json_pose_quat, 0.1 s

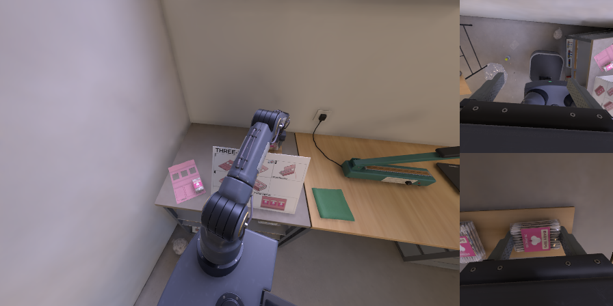R -27 -794 38, 0 -1 -100, -97 -23 0, 74. L 411 171 549, 0 0 -100, 0 -100 0, 110. Base. Head -70 51. Camera -2 -75 776, 22 -59 -77, -94 -35 0
{"right": {"position": [-0.027, -0.794, 0.038], "rotation": [0.004, 0.783, -0.622, 0.002], "gripper": 0.074}, "left": {"position": [0.411, 0.171, 0.549], "rotation": [0.001, -1.000, 0.000, 0.001], "gripper": 0.110}, "base": [0.000, 0.000, 0.000], "head": [-1.214, 0.884]}

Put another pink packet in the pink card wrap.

{"right": {"position": [-0.016, -0.785, 0.068], "rotation": [0.004, 0.800, -0.600, 0.001], "gripper": 0.068}, "left": {"rotation": [0.000, -1.000, 0.000, 0.000]}, "head": [-1.212, 0.883]}
